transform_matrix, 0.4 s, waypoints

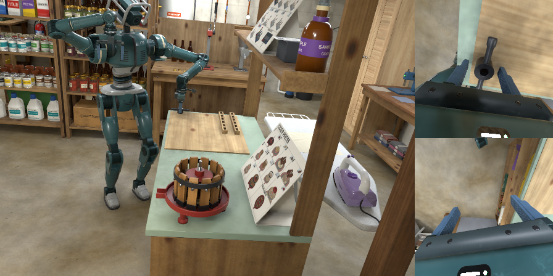R 372 -239 409, 0 0 -100, 26 97 0, 110. L 338 247 33, -1 -1 -100, 84 -54 0, 64. Base. Camera 2162 -894 798, -73 55 -41, 57 82 9
right matrix: -0.966 0.258 -0.002 0.372 0.258 0.966 -0.003 -0.239 0.001 -0.003 -1.000 0.409; gripper: 0.110
left matrix: 0.539 0.843 -0.006 0.338 0.842 -0.539 -0.012 0.247 -0.013 0.001 -1.000 0.033; gripper: 0.064
base: 0.000 0.000 0.000

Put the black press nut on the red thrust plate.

left matrix: 0.538 0.843 -0.008 0.339 0.843 -0.538 -0.013 0.248 -0.015 0.001 -1.000 0.032; gripper: 0.024
